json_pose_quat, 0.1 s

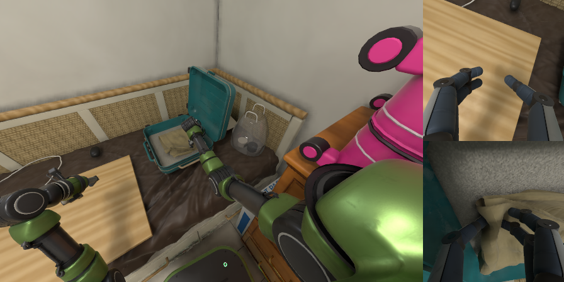R 773 -213 42, 25 14 -96, -20 98 9, 25, tips 0 -17 146, 12 33 146, -12 18 147. L 558 321 200, 52 25 -82, 43 -90 1, 38, tips 0 28 145, 12 -27 147, -12 -27 146. Base. Head -24 44. Camera 108 -33 725, 66 -29 -70, -41 -91 0
{"right": {"position": [0.773, -0.213, 0.042], "rotation": [0.135, -0.095, 0.985, 0.057], "gripper": 0.025, "thumb": [0.000, -0.017, 0.146], "index": [0.012, 0.033, 0.146], "middle": [-0.012, 0.018, 0.147]}, "left": {"position": [0.558, 0.321, 0.200], "rotation": [0.065, -0.930, -0.214, -0.293], "gripper": 0.038, "thumb": [0.000, 0.028, 0.145], "index": [0.012, -0.027, 0.147], "middle": [-0.012, -0.027, 0.146]}, "base": [0.000, 0.000, 0.000], "head": [-0.420, 0.768]}

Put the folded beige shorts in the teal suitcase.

{"right": {"position": [0.773, -0.210, 0.039], "rotation": [0.135, -0.095, 0.985, 0.056], "gripper": 0.007, "thumb": [0.000, -0.011, 0.145], "index": [0.012, 0.034, 0.147], "middle": [-0.012, 0.012, 0.146]}, "left": {"position": [0.558, 0.320, 0.200], "gripper": 0.037, "index": [0.012, -0.026, 0.147], "middle": [-0.012, -0.026, 0.146]}}
